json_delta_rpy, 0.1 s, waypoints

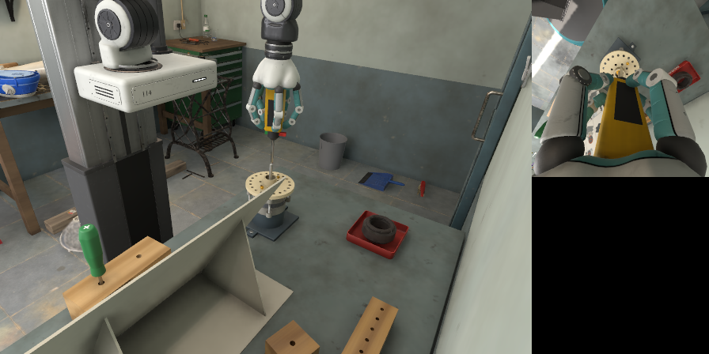R 454 80 1122, -1 -1 -100, 97 -25 -1, 40, tips 0 -30 146, 26 -9 144, 16 21 145, -15 22 145, -28 -10 145. Base. Camera 852 -571 1408, -46 73 -50, 83 55 4

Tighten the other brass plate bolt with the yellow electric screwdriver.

{"arm": {"position": {"x": -13.0, "y": -37.3, "z": 0.9}, "rotation": {"roll": 0.0, "pitch": 0.1, "yaw": -0.1}, "grip": 0.16, "thumb": {"thumb_x": 0.0, "thumb_y": 29.5, "thumb_z": -17.2}, "index": {"index_x": -33.0, "index_y": 11.0, "index_z": -23.9}, "middle": {"middle_x": -22.0, "middle_y": -29.2, "middle_z": -25.0}, "ring": {"ring_x": 21.6, "ring_y": -29.1, "ring_z": -24.9}, "little": {"little_x": 36.1, "little_y": 13.9, "little_z": -26.0}}, "base": {"forward": -0.1, "left": -0.2, "turn_left": 0.0}}
